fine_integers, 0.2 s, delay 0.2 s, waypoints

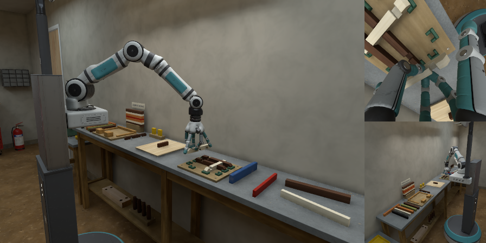R 527 -400 104, -1 1 -100, -5 100 1, 11, tips 0 -14 145, 98 -32 141, 8 10 145, -7 11 145, -96 -31 142. Base. Camera -272 -1279 484, 62 76 -19, 78 -63 1
52704,-40044,10382,859,-31296,-151,1058,0,-1408,14523,9809,-3158,14132,750,1034,14515,-746,1067,14500,-9638,-3130,14218,0,0,0

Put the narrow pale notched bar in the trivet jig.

52837,-43187,8342,1818,-31323,-19,0,0,1002,12740,10064,-3264,13952,639,-1062,13317,-831,-636,13685,-9606,-3117,14238,20,-34,-1
